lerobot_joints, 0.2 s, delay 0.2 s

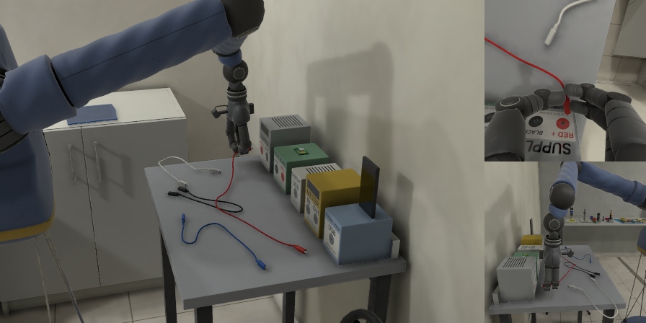R joints 111 3 -115 93 -66 16 92, 751 153 49, 6 -1 -100, 4 100 -1, 1, tips 0 -11 158, 15 6 160, -15 18 160. Torso joints 574. Camera 182 -1455 778, 31 86 -41, 94 -34 0
{"j1.pos": 110.6, "j2.pos": 2.8, "j3.pos": -115.1, "j4.pos": 92.9, "j5.pos": -65.6, "j6.pos": 15.8, "j7.pos": 91.9, "grip.pos": 0, "thumb_x.pos": 0.0, "thumb_y.pos": -10.8, "thumb_z.pos": 157.5, "index_x.pos": 15.2, "index_y.pos": 6.4, "index_z.pos": 159.6, "middle_x.pos": -15.2, "middle_y.pos": 18.0, "middle_z.pos": 159.5, "t1.pos": 574.1}

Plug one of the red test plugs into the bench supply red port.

{"j1.pos": 110.1, "j2.pos": 2.3, "j3.pos": -115.4, "j4.pos": 91.7, "j5.pos": -65.4, "j6.pos": 15.5, "j7.pos": 91.4, "grip.pos": 0, "thumb_x.pos": 0.0, "thumb_y.pos": -9.2, "thumb_z.pos": 156.4, "index_x.pos": 15.2, "index_y.pos": 4.9, "index_z.pos": 158.7, "middle_x.pos": -15.2, "middle_y.pos": 16.2, "middle_z.pos": 158.3, "t1.pos": 574.2}
